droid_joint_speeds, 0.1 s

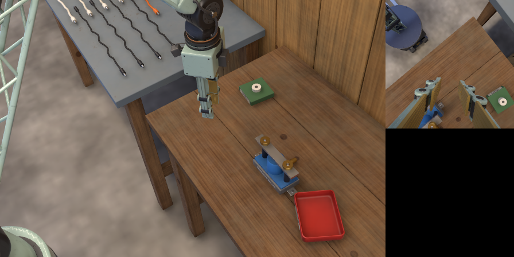R joints -12 31 112 1 38 59, 705 150 187, -1 1 -100, 74 67 0, 46. Torso joints 161. Camera 313 -652 1140, 24 60 -76, 86 -50 -12

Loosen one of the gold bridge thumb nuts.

[0.25, 0.14, -0.18, -0.04, 0.05, 0.42, 0.74, 0.000]
